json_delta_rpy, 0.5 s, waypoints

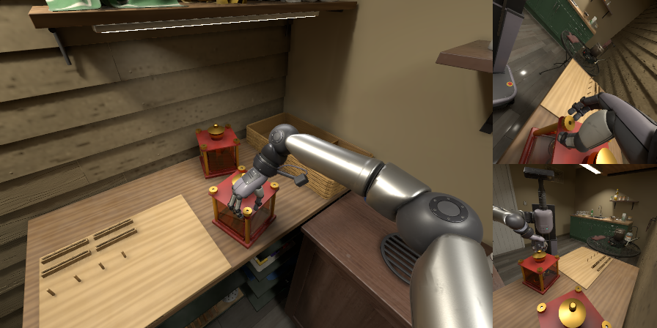R 513 -16 156, 0 -2 -100, -37 93 -1, 31, tips 12 17 104, 20 61 105, 5 61 105, -9 34 55. Base. Camera 138 -4 594, 79 -2 -61, -2 -100 0

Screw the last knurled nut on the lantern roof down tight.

{"arm": {"position": {"x": -0.9, "y": 0.5, "z": 0.0}, "rotation": {"roll": 0.8, "pitch": -0.1, "yaw": 29.9}, "grip": 0.22, "thumb": {"thumb_x": 0.1, "thumb_y": 7.2, "thumb_z": 0.0}, "index": {"index_x": 0.0, "index_y": -8.4, "index_z": 0.1}, "middle": {"middle_x": 0.8, "middle_y": -6.7, "middle_z": 0.0}, "ring": {"ring_x": 0.0, "ring_y": 0.2, "ring_z": -0.8}}, "base": {"forward": 0.0, "left": 0.1, "turn_left": 0.0}}
